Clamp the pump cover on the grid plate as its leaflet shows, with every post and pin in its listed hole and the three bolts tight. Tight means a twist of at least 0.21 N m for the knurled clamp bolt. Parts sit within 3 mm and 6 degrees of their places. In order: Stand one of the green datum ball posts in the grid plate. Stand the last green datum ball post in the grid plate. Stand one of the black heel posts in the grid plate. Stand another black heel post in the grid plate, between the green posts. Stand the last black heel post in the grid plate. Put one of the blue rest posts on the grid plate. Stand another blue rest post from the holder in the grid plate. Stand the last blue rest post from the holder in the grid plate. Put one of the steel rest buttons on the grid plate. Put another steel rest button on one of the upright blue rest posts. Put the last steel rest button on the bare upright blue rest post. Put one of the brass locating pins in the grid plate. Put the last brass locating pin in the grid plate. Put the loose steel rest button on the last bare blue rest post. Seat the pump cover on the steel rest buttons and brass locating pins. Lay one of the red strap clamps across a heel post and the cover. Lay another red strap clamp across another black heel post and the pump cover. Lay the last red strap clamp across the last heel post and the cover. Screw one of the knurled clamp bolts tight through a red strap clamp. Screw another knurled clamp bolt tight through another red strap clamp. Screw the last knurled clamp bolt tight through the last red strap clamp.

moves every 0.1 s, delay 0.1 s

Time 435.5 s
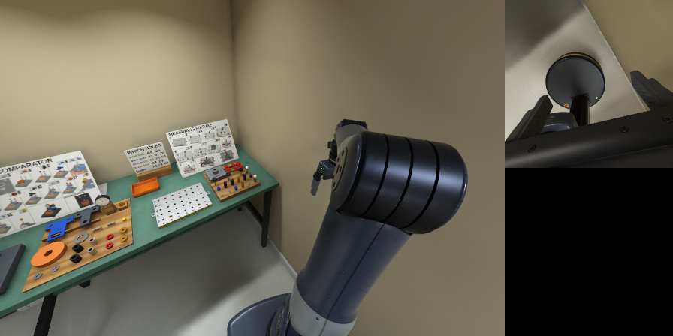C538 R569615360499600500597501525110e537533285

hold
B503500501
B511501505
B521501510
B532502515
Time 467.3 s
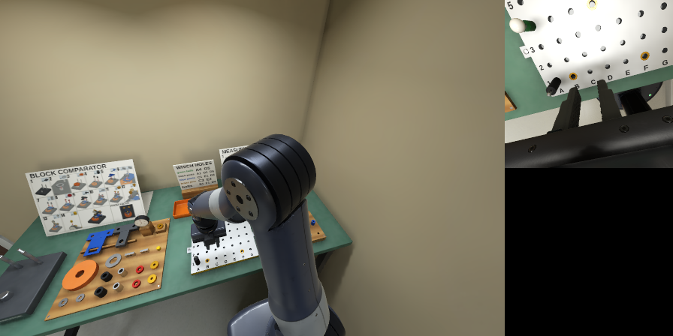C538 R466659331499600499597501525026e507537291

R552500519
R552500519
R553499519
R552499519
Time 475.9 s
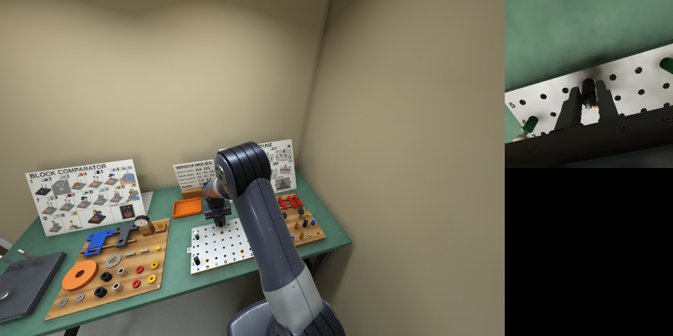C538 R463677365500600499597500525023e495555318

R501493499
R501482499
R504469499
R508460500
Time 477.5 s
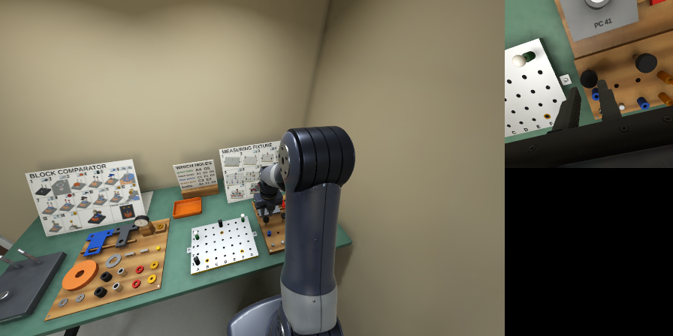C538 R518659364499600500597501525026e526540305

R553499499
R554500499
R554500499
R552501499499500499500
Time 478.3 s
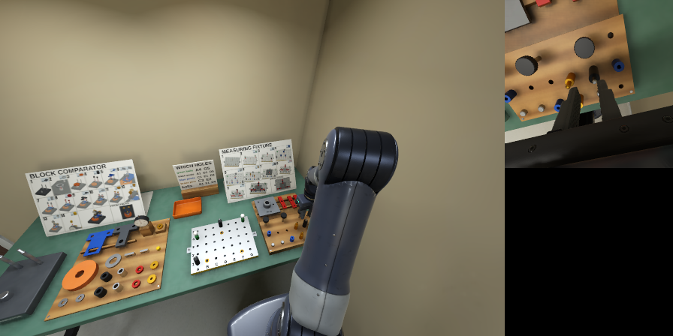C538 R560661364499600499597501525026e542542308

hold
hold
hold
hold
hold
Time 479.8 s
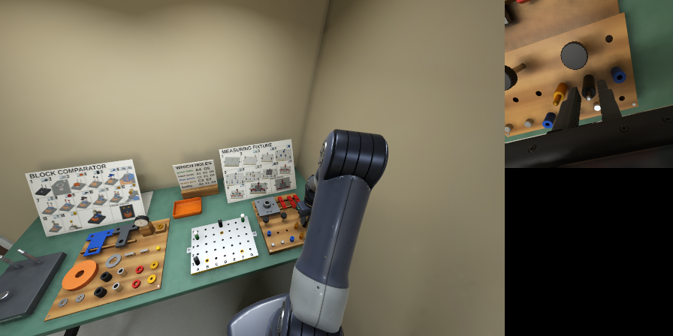C538 R561672364499600499597501525026e545546314

R500507500
R500504499
hold
hold
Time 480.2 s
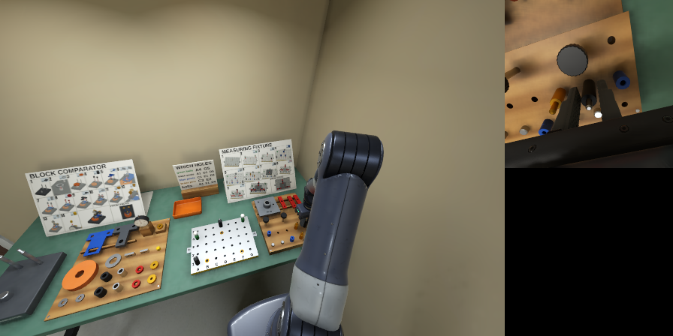C538 R561675364499600499597501525026e546548316

R500499500500500500474
hold
hold
hold
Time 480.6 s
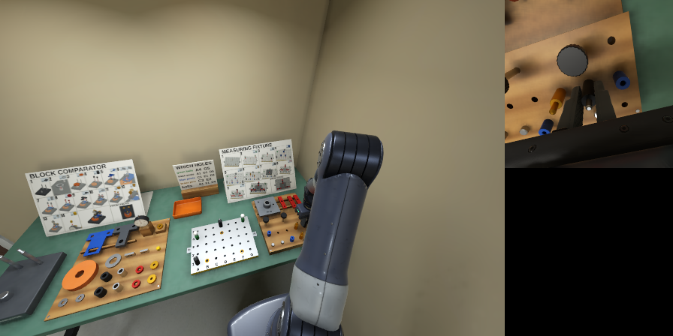C538 R561675364499600499597501525017e546548317

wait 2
R500489499
R499476498
R495465497
R489461495
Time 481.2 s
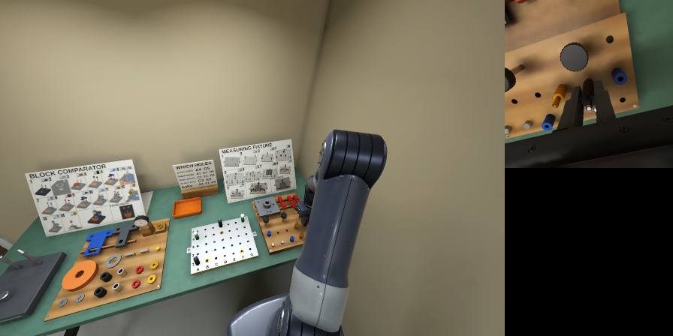C538 R561670364499600499597501525017e545545313

R476469489
R462481483
R455493480
R454501480
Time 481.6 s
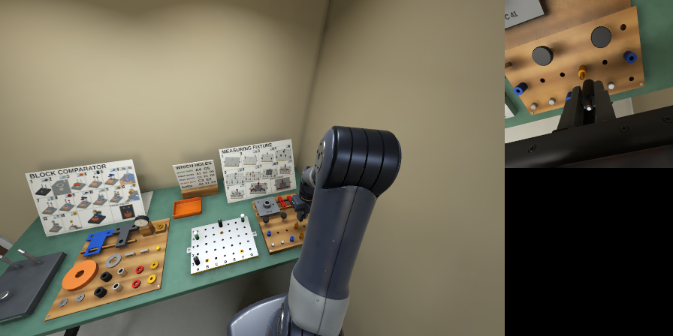C538 R550657360500600499597500525017e537538301

R453506480
R453508480
R454509480
R454509480
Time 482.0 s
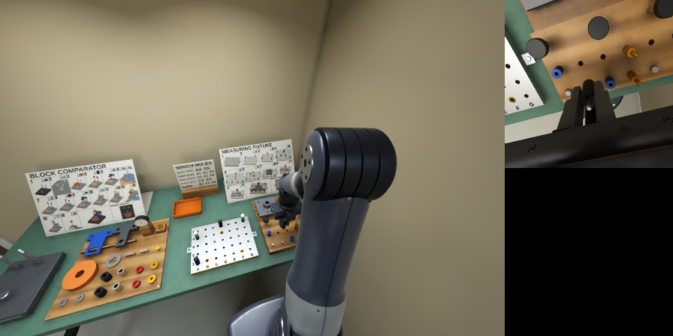C538 R530659351500600499597500525017e530536296

R453510480
R455511481
R457514482
R461516484
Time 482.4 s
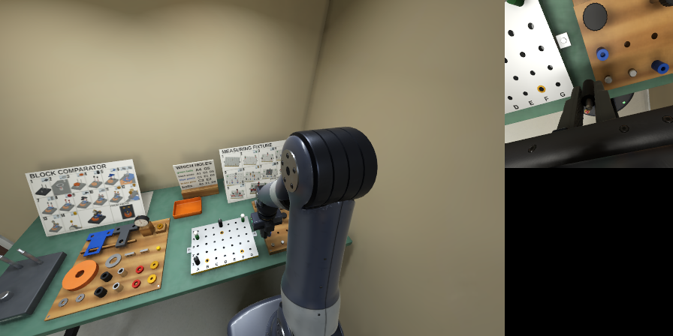C538 R511663343500600499597500525017e523536295

R472517488
R484517493
R494511497
hold
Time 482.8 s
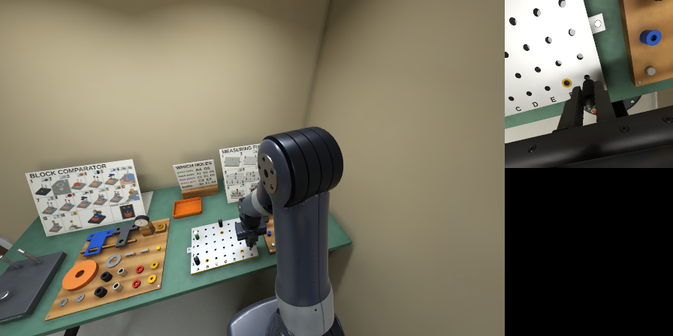C538 R498670337500600499597500525017e516538299

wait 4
R501500500
hold
hold
hold
R501502500
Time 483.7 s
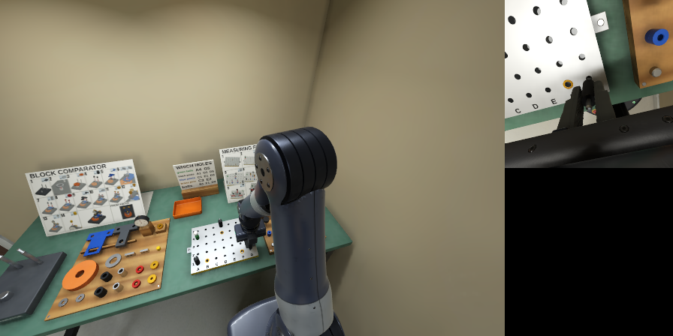C538 R498671337500600499597500525017e515538300

R501503501
R500504501
R500503500
R501504499
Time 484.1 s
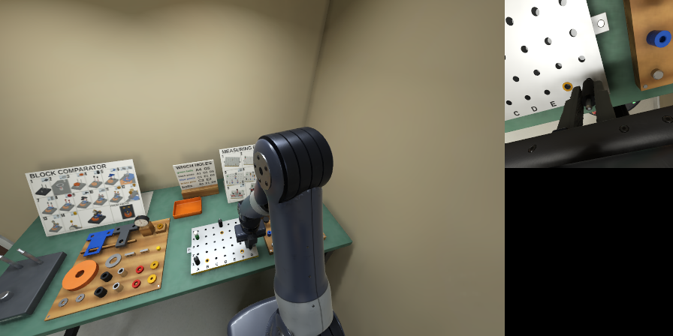C538 R498673338500600499597500525017e515539301

R501504499
R500505500
R500505500
R501505500
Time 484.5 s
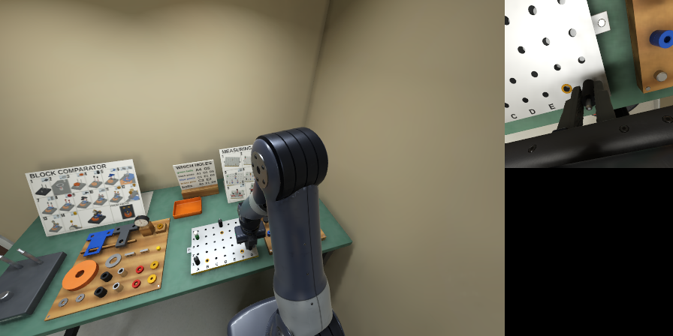C538 R498675338500600499597500525017e514540303

R501505499
hold
hold
R500502500500500500510
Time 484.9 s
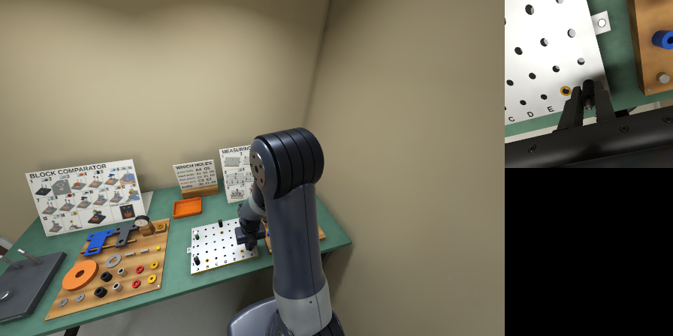C538 R498676338500600499597500525017e513541305

R500502500500500500506
hold
hold
R501497499
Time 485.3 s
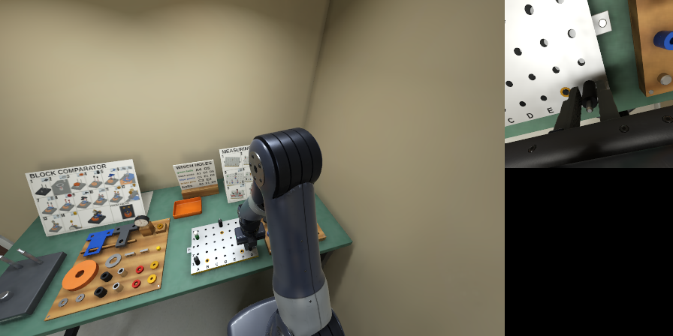C538 R498677338500600499597500525023e513541305

R501488499
R502477500500500500503
R504466502
R509463506
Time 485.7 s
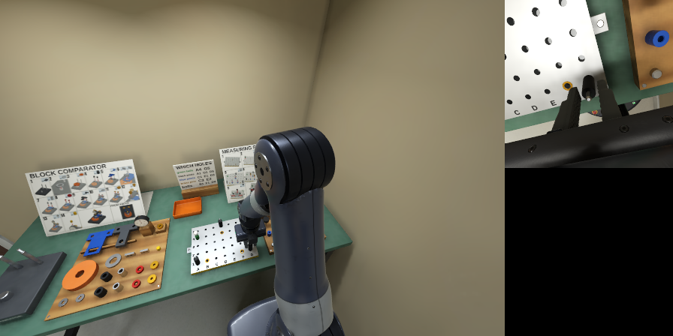C538 R498670338500600499597500525026e515539300

R522478516
R535497526
R539510529500500500500
R536514526
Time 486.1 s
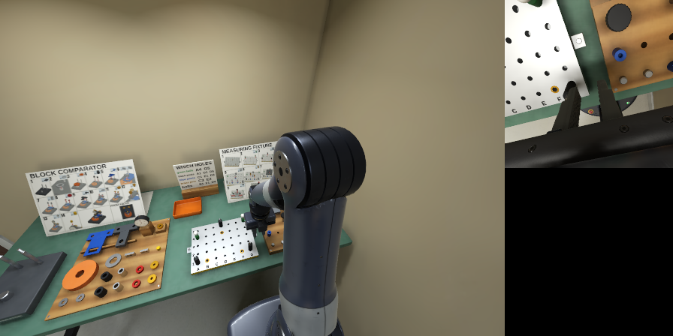C538 R509663346499600499597501525026e521536296

R526517519
R516517512
R508511505
R503504501
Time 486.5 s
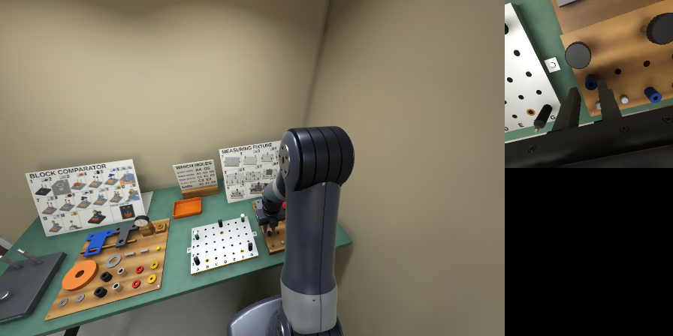C538 R518670353499600499597501525026e525540306

hold
hold
R501507499
R501515498
R501517498
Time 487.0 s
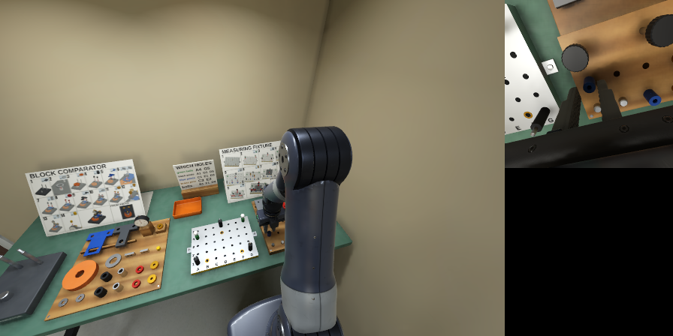C538 R519671353500600500597501525026e525541308

R501513499
R501508500
R500504500
hold
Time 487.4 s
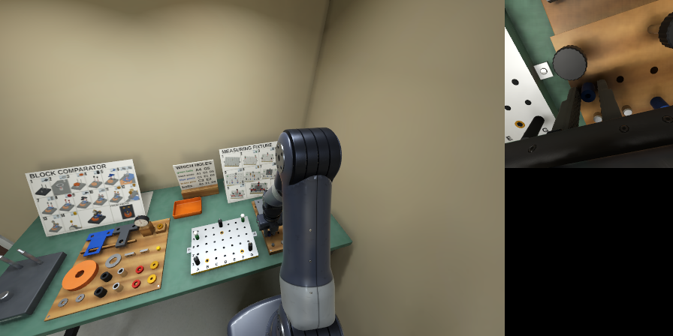C538 R519677353500600499597501525026e524544313

hold
R501500499500500500474
hold
hold
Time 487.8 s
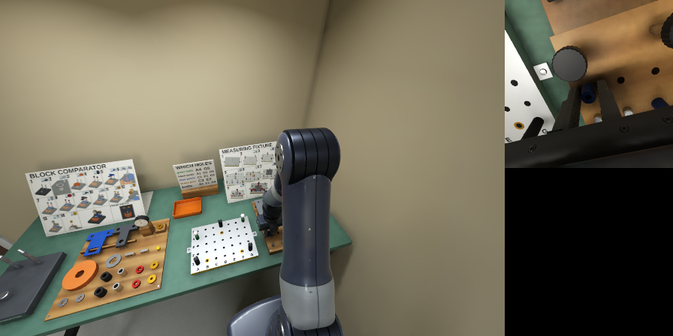C538 R519678353500600499597501525021e524544313

R500499500
hold
hold
R500489500
R498477499
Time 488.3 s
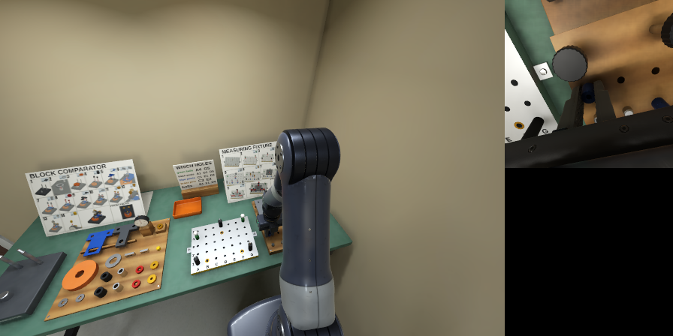C538 R519677353500600499597501525017e524544313

R489470494
R478470489
R467477485
R459486482
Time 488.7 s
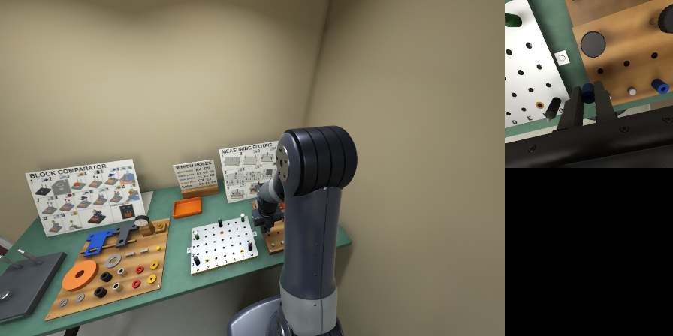C538 R512665350500600500597500525017e523539302

R454494479
R453500478
R453503479
R453504480
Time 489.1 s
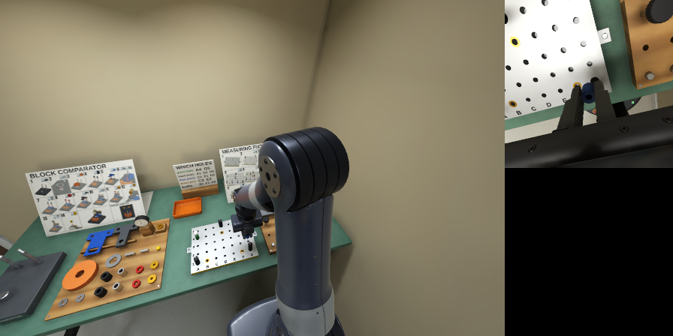C538 R492663341501600500597500525017e516537296

R454505480
R455508479
R458512481
R462517484
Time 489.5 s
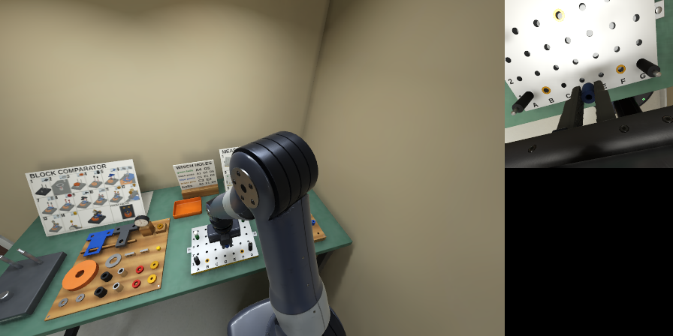C538 R473666332501600500597499525017e507538295

R475519490
R487519494
R496512498
hold
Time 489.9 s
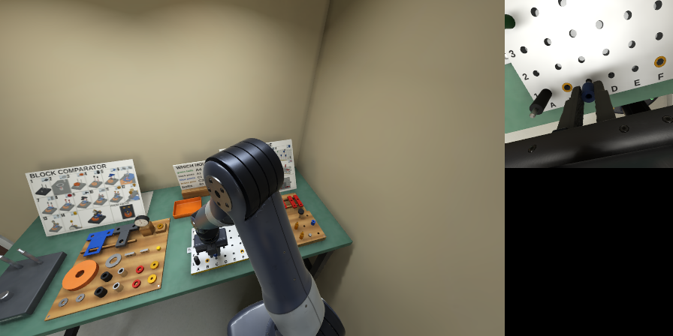C538 R463674328500600499597500525017e497543297

hold
hold
hold
R502498499
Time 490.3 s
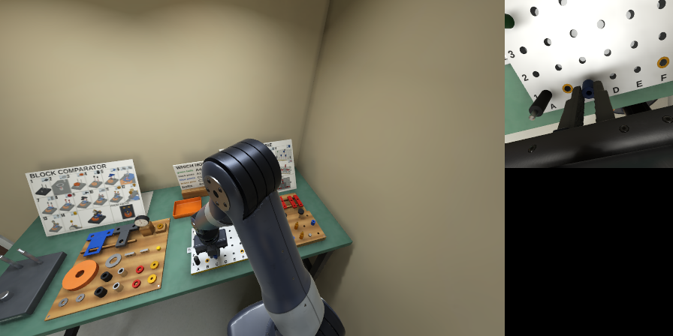C538 R463674328500600499597500525016e496543298

R502497498
hold
R501501499
R501503499
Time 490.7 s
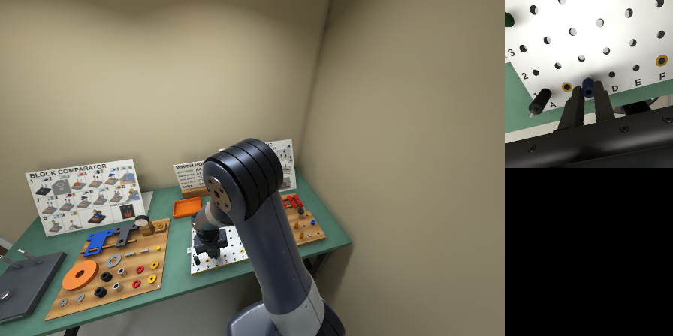C538 R463673328500600499597500525016e497543298

R501504500
R501505500
R501506500
R501508500
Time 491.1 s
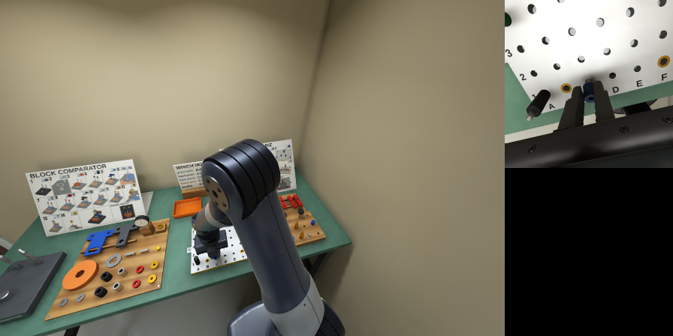C538 R463675328500600499597500525016e496544298

R501510500
hold
hold
hold
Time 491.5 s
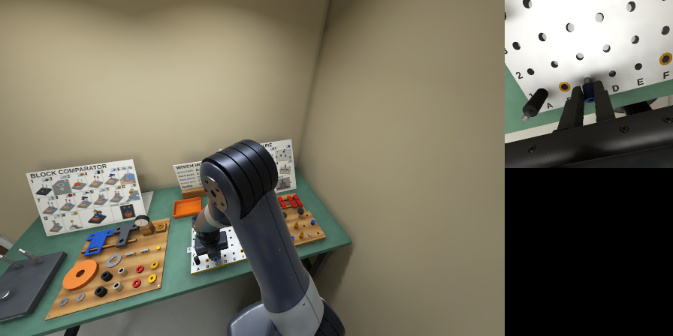C538 R464676327500600498597500525016e495544300

hold
R499500505
R499496505
R500493505
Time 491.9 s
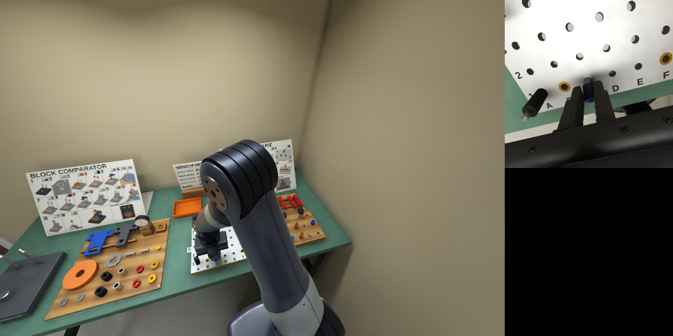C538 R464676327501600498597500525016e495544299

R501491502
hold
hold
hold
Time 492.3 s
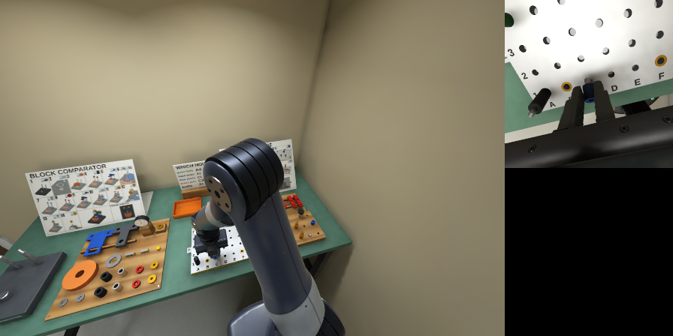C538 R464673328500600499597500525016e497543297

R501499500495500499500
R501499499489500498500
R500501500487500497500
R501502499488500497500
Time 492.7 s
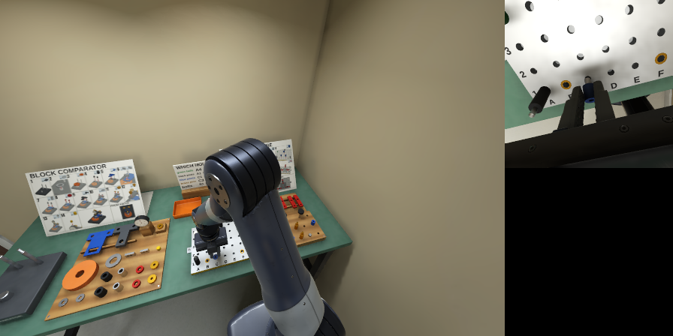C538 R464673328502599489597501525016e497544300

R501501499493500498500
R501501500
R501502499
R501503500
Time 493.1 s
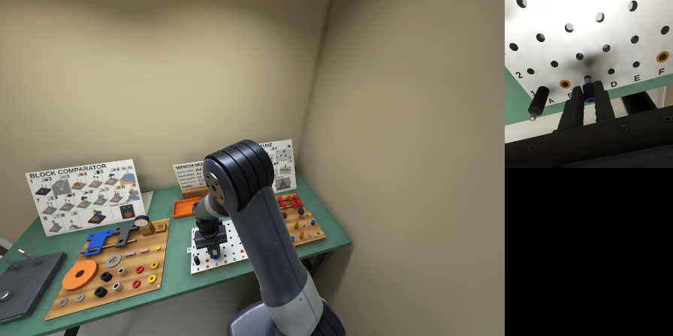C538 R464674328505598481597500525016e495547304

R501503500
R501504500
R501504500
R501506500
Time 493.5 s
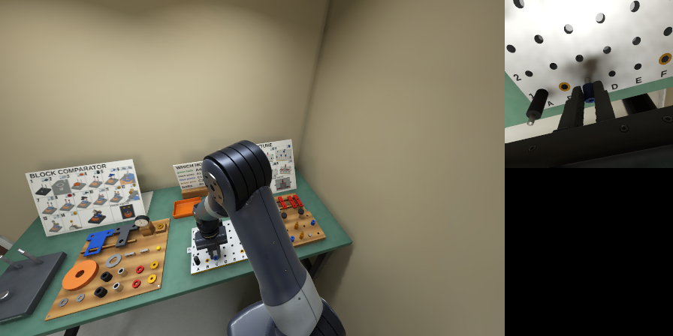C538 R464676328505598481597500525016e494547305

R501508500
R500509501
R500508503501500501500
hold
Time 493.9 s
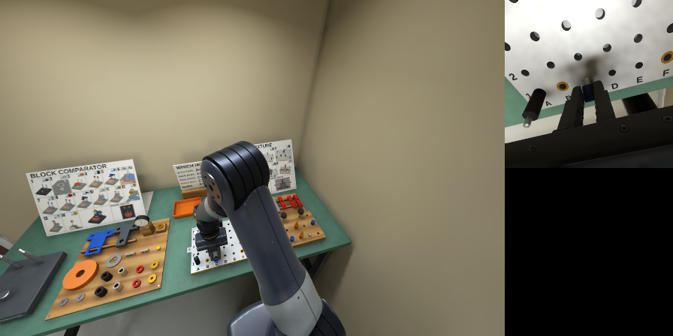C538 R464677327505598479597500525017e493548306

hold
hold
R500503503502500500510
R500503503502500500506
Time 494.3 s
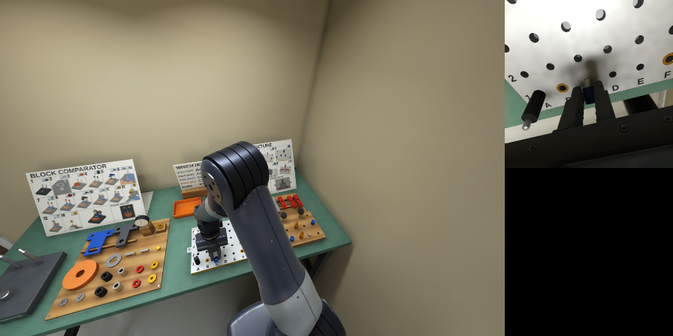C538 R464677327505598479597501525016e493549306

R500502502
hold
R501497500
R501487499
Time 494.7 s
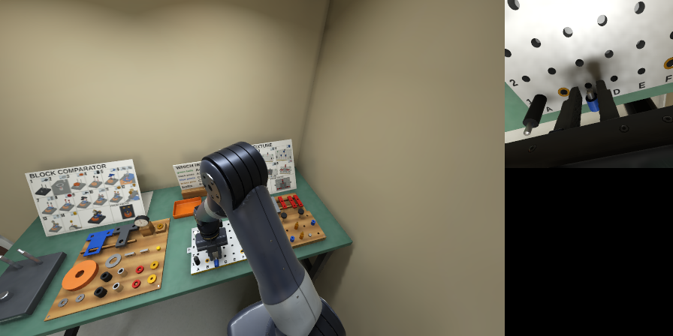C538 R464678328505598480597500525023e492549306

R504476500
R515468503
R528467506502500501500
R541476509503500501500
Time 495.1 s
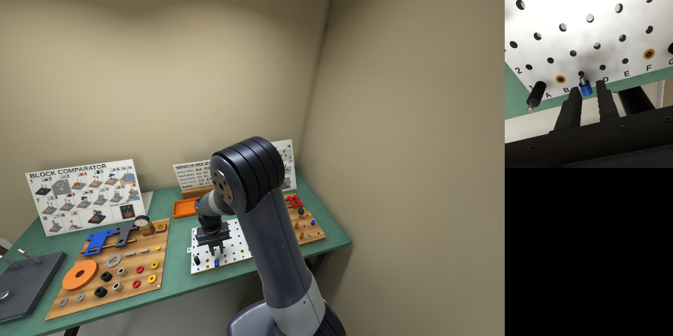C538 R468668329504598481597501525023e498544302

R551487511503500501503
R554496512503500500500
R554501512504500500500
R554504512504500500500
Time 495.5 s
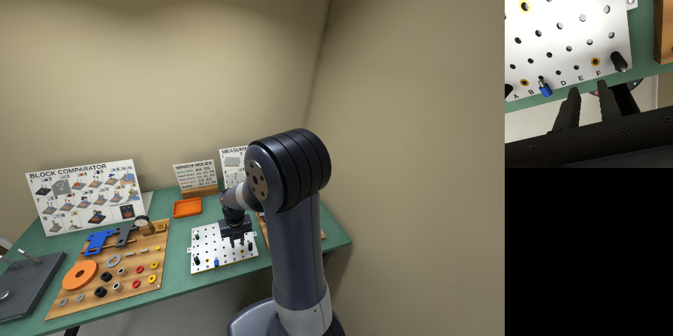C538 R489663334503599486597501525026e512538297

R554504512504500500500
R555504512504500500500
R555504512504500500500
R556505513504499500500
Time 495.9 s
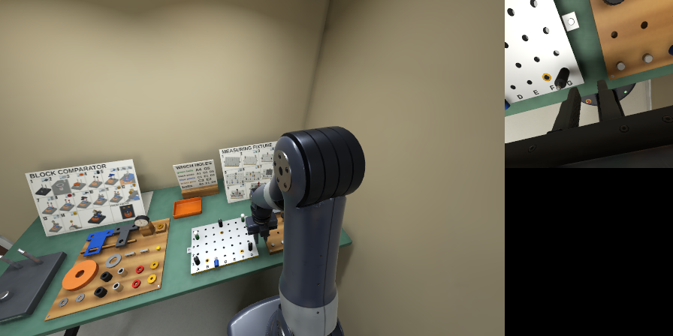C538 R511664339501600492597501525026e521536296

R554505512504499500500
R552506512504500500500
R549508512503500500500
R538511509503500500500
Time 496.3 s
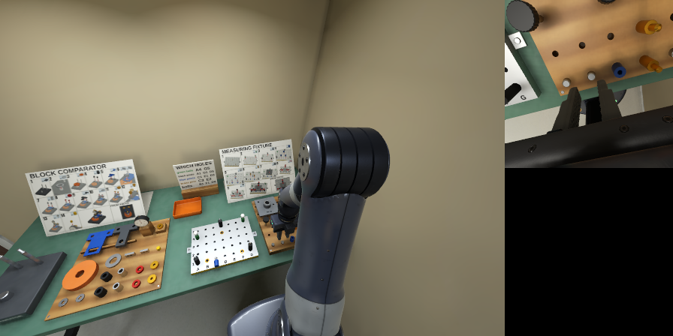C538 R534666344499600497597501526026e530537299

R526512506
R513508503
hold
hold
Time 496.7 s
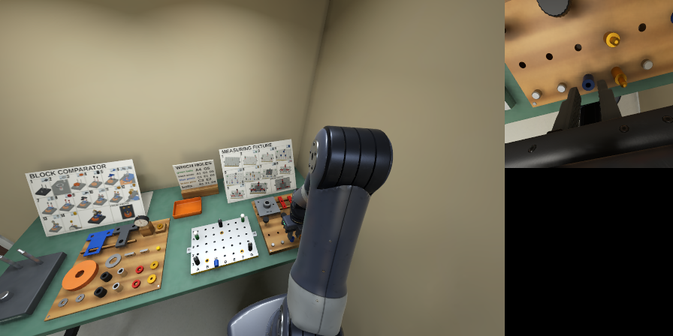C538 R543670346499600499597501526026e536539303

hold
hold
R500507501
R500514501
R500516500
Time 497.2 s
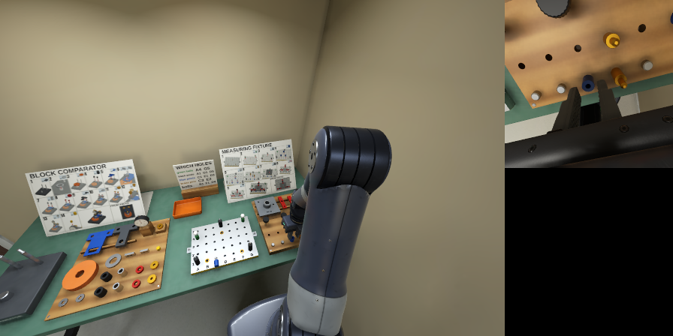C538 R543671347500600499597501526026e536540305

R500513500
R500508499
R500504500
hold
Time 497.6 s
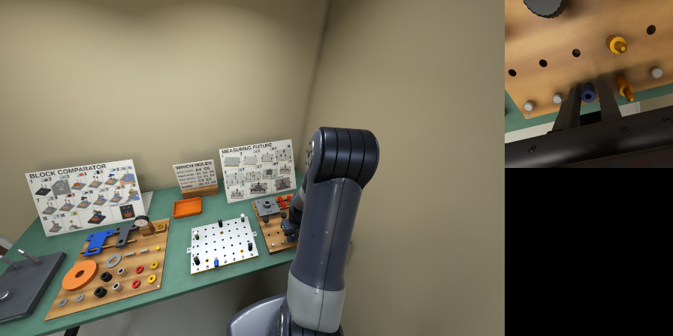C538 R543677347500600499597501526026e537542310

hold
R500500499500500500474
hold
hold
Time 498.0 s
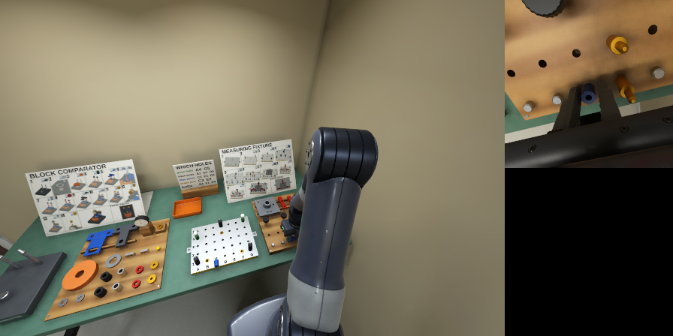C538 R543678347500600499597501526020e537543310

R500499500
hold
hold
hold
R500489499
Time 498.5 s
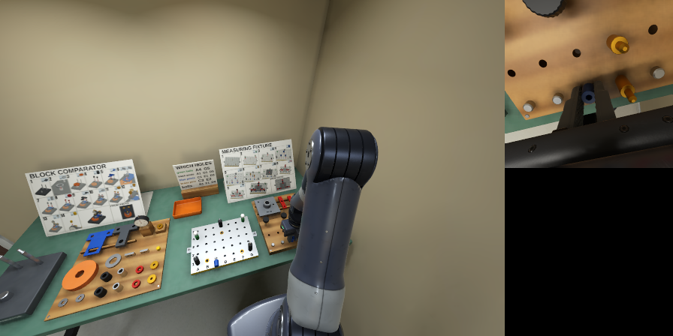C538 R543677347500600499597501526017e537542310

R498478499
R486474500
R472478500
R460487501
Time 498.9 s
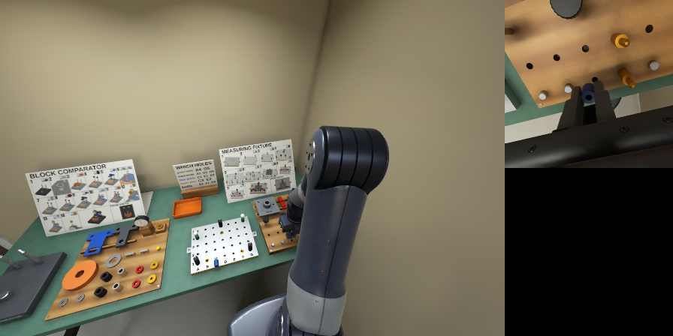C538 R539669347500600499597500526017e535539303

R453497501
R450502501
R449503501
R448503501
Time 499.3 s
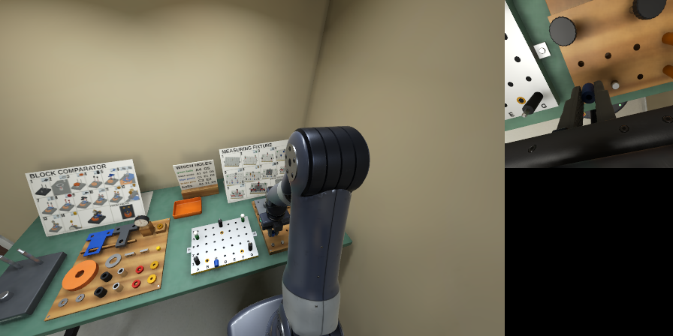C538 R519667347501600499597500526017e526538301

R449503500
R449503500
R449503501
R450503501
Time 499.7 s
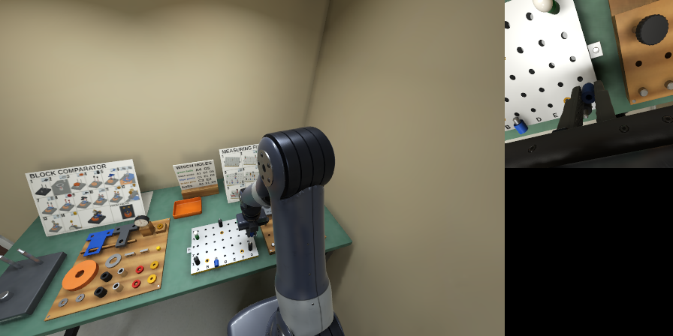C538 R497669347501600499597500526017e516540303

R449503501
R451504501
R456506501
R468510500
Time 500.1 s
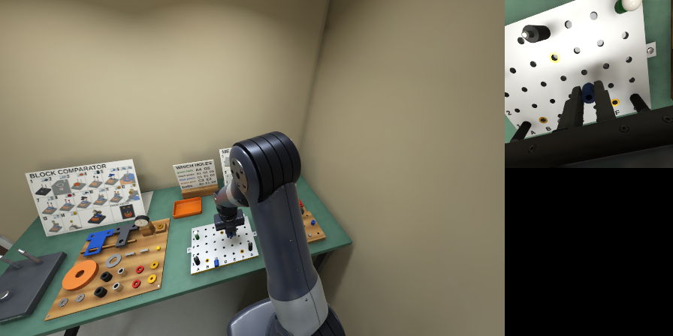C538 R475670348501600499597500526017e505543305

R480512500
R491508500
hold
hold
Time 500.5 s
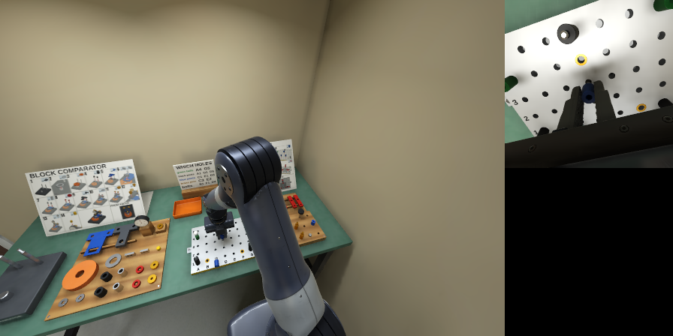C538 R467674348500600499597500526017e498547308

hold
R501500500
R501501500
R500502500
R500503500
